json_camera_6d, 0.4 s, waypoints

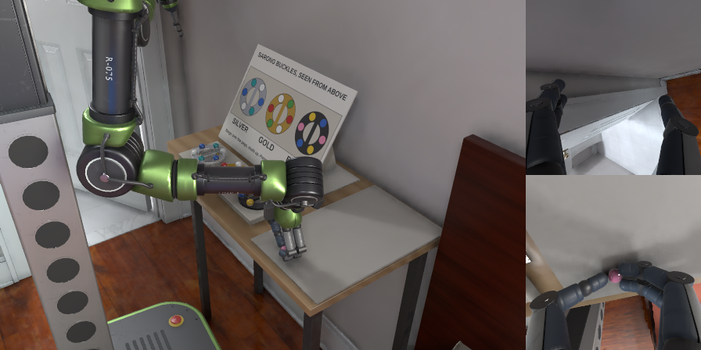R 46 165 1114, 0 84 54, 41 49 -77, 13, tips 0 -16 129, 12 14 131, -12 15 130. L -299 -568 1791, 9 15 98, 16 97 -16, 126, tips 0 75 145, 12 -74 147, -12 -74 147. Base. Camera 749, -1 -84 -54
{"right": {"position": [0.046, 0.165, 1.114], "rotation": [0.911, -0.225, 0.346, 0.413, 0.488, -0.769], "gripper": 0.013, "thumb": [0.000, -0.016, 0.129], "index": [0.012, 0.014, 0.131], "middle": [-0.012, 0.015, 0.130]}, "left": {"position": [-0.299, -0.568, 1.791], "rotation": [0.983, -0.174, -0.063, 0.162, 0.973, -0.164], "gripper": 0.126, "thumb": [0.000, 0.075, 0.145], "index": [0.012, -0.074, 0.147], "middle": [-0.012, -0.074, 0.147]}, "base": [0.000, 0.000, 0.000]}

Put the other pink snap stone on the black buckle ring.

{"right": {"position": [0.047, 0.167, 1.115], "rotation": [0.911, -0.226, 0.346, 0.413, 0.488, -0.769], "gripper": 0.006, "thumb": [0.000, -0.012, 0.129], "index": [0.012, 0.011, 0.130], "middle": [-0.012, 0.010, 0.131]}, "left": {"position": [-0.299, -0.568, 1.791], "rotation": [0.983, -0.172, -0.063, 0.160, 0.974, -0.159], "gripper": 0.126, "thumb": [0.000, 0.075, 0.145], "index": [0.012, -0.074, 0.147], "middle": [-0.012, -0.074, 0.147]}, "base": [0.000, 0.000, 0.000]}
